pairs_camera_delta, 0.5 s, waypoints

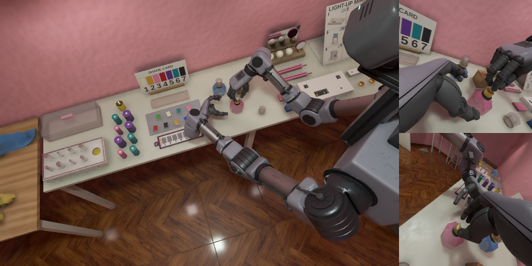R 188 -174 1219, 8 54 84, -94 33 -13, 22, tips 15 29 125, 22 65 126, 5 66 125, -12 41 59, -27 38 53. L 111 -135 1244, 87 -9 48, 33 84 -43, 81, tips 15 1 124, 25 -95 126, 5 -94 125, -11 -40 66, -27 -38 59. Base. Camera 1148, -9 -43 -90

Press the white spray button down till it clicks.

R: position x=+26 y=-8 z=-6 rotation rx=+6.7 ry=-0.1 rz=-2.0 grip=+28 thumb thumb_x=+0 thumb_y=-14 thumb_z=+0 index index_x=+2 index_y=+15 index_z=+0 middle middle_x=+0 middle_y=+14 middle_z=+0 ring ring_x=+0 ring_y=-1 ring_z=+7 little little_x=+0 little_y=-1 little_z=+6 | L: position x=+0 y=+0 z=+0 grip=-1 thumb thumb_x=+0 thumb_y=+0 thumb_z=+0 index index_x=+0 index_y=+1 index_z=+0 middle middle_x=+0 middle_y=+0 middle_z=+0 ring ring_x=+0 ring_y=+0 ring_z=+0 little little_x=+0 little_y=+0 little_z=+0 | base forward=+0 left=+0 turn_left=+0.0
